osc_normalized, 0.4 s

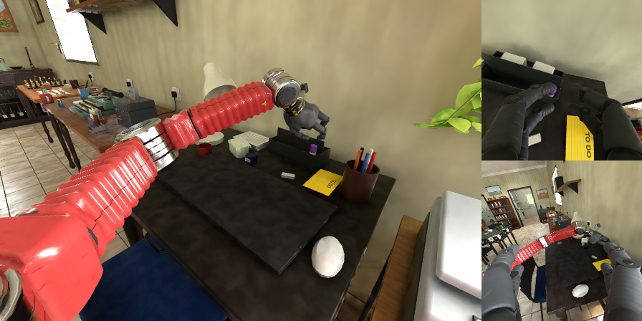R 445 -47 1184, 16 97 -17, 97 -19 -15, 126, tips 18 -74 147, 18 74 147, -18 74 147, -18 -74 147. L 809 314 920, 75 -12 -65, 5 -97 23, 23, tips 18 20 146, 18 -19 146, -18 -20 146, -18 20 146. Camera 175 61 1155, 66 59 -47, 67 -75 0

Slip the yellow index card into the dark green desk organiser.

[0.000, 0.000, 0.000, 0.000, 0.000, 0.000, -1.00, 0.000, 0.000, 0.000, 0.000, 0.000, 0.000, 0.000, 0.000, 0.000, 0.000, 0.000, 0.000, -0.538, -0.148, -0.095, -0.764, 0.338, 0.354, 0.71, 0.000, 0.023, 0.010, 0.000, -0.037, 0.010, 0.000, -0.026, 0.016, 0.000, 0.031, 0.010]
